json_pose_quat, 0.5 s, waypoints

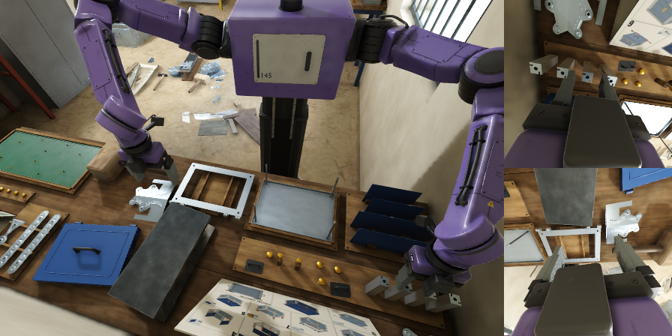R 467 -331 242, 0 0 -100, 0 -100 0, 94. L 636 340 141, 16 -2 -99, -12 -99 0, 47. Base. Camera 815 8 765, -61 -12 -78, -14 99 -4
{"right": {"position": [0.467, -0.331, 0.242], "rotation": [0.001, 1.000, 0.000, 0.000], "gripper": 0.094}, "left": {"position": [0.636, 0.340, 0.141], "rotation": [0.007, 0.995, -0.062, 0.083], "gripper": 0.047}, "base": [0.000, 0.000, 0.000]}

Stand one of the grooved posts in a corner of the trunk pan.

{"right": {"position": [0.468, -0.331, 0.242]}, "left": {"position": [0.636, 0.340, 0.099], "rotation": [0.007, 0.994, -0.066, 0.088]}}
